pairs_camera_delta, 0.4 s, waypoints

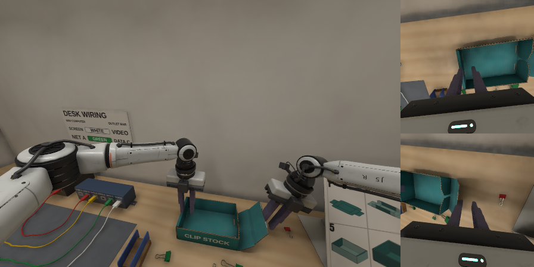R 237 318 476, -31 87 38, 93 36 -4, 27. L -51 293 520, -1 93 36, 99 7 -16, 27. Base. Camera 535, 0 -94 -35

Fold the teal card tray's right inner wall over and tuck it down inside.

R: position x=-75 y=-22 z=+6 rotation rx=-0.1 ry=-0.1 rz=-0.1 grip=+1 | L: position x=-2 y=+10 z=+5 rotation rx=+0.1 ry=+0.0 rz=-0.7 grip=-1 | base forward=+0 left=+0 turn_left=+0.0
